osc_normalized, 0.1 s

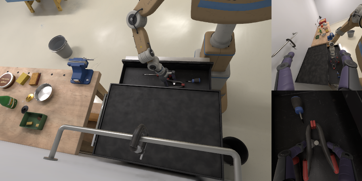R 298 -280 22, 13 51 -85, 97 -24 0, 53, tips 0 -35 146, 0 35 146. L 274 5 623, 27 -92 -29, -92 -15 -36, 126, tips 0 75 146, 0 -74 147. Camera 806 -251 1029, -39 -25 -89, -17 97 -20

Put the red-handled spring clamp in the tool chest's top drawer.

[0.002, -0.002, 0.000, 0.000, 0.000, 0.000, 0.39, 0.000, -0.018, 0.006, 0.000, 0.027, 0.012, 0.000, 0.000, 0.000, 0.000, 0.000, 0.000, -1.00, 0.000, 0.000, 0.000, 0.000, 0.000, 0.000]
